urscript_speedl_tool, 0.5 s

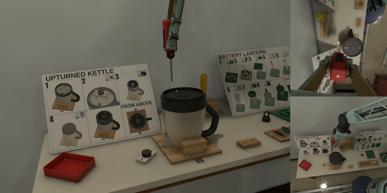R 83 74 874, -20 98 -3, 14 0 -99, 41. Camera 1194, -2 29 96, 100 7 0

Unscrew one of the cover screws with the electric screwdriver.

speedl(in_tool([0.018, 0.090, 0.019, 0.00, -0.02, 0.00]), a=5)
rq_move(209)
